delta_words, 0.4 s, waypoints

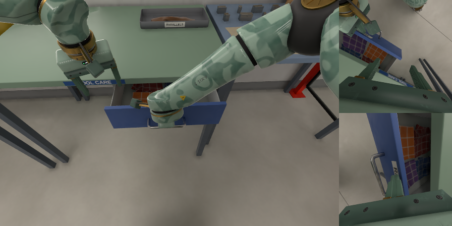R -17 458 363, -4 82 56, -7 -57 82, 0. L -189 310 337, -1 99 14, -93 5 -37, 81. Base. Head -3 52. Camera 1276, 0 79 61, 100 0 0

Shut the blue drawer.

R left 3 away 29 tipaway 2 open 1 L right 0 B500500500
